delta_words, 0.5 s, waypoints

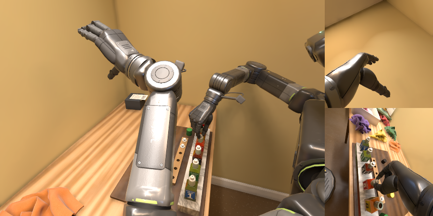R 150 432 531, 1 100 0, -81 0 -58, 4, tips 14 33 125, 16 59 126, 6 45 65, -10 43 57, -22 41 52. L -161 87 449, -74 34 58, 27 94 -21, 96, tips 15 12 123, 21 -106 124, 4 -106 125, -13 -107 122, -28 -104 102. Camera 574, -1 49 87, 100 2 0

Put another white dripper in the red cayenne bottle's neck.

R down 1 open 8t501495500i499508500m500500506r500498504l501497504 L right 0
